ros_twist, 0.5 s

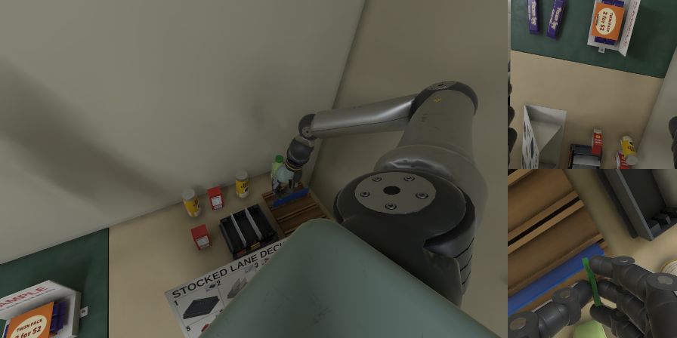R 383 -495 120, 13 12 -98, 73 66 18, 0, tips 0 -8 144, 23 6 146, 0 10 147, -23 4 145. L 541 241 517, 0 0 -100, 97 -26 0, 126, tips 0 76 145, 23 -74 147, 0 -74 147, -23 -74 147. Base. Head -46 47. Camera 110 -59 798, 47 -48 -74, -72 -70 0

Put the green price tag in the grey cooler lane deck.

right_twist: {linear: {x: -0.069, y: 0.143, z: 0.027}, angular: {x: -0.01, y: 0.01, z: 1.99}}
right_gripper: {position: 0.000}
right_thumb: {thumb_x: 0.000, thumb_y: 0.000, thumb_z: 0.000}
right_index: {index_x: 0.000, index_y: 0.000, index_z: 0.000}
right_middle: {middle_x: 0.000, middle_y: 0.000, middle_z: 0.000}
right_ring: {ring_x: 0.000, ring_y: 0.003, ring_z: -0.001}
left_twist: {linear: {x: 0.000, y: 0.000, z: 0.000}, angular: {x: 0.00, y: 0.00, z: 0.00}}
left_gripper: {position: 0.126}
left_thumb: {thumb_x: 0.000, thumb_y: 0.000, thumb_z: 0.000}
left_index: {index_x: 0.000, index_y: 0.000, index_z: 0.000}
left_middle: {middle_x: 0.000, middle_y: 0.000, middle_z: 0.000}
left_ring: {ring_x: 0.000, ring_y: 0.000, ring_z: 0.000}
cmd_vel: {linear: {x: 0.000, y: 0.000}, angular: {z: 0.000}}
head: {pan: 0.00, tilt: 0.00}
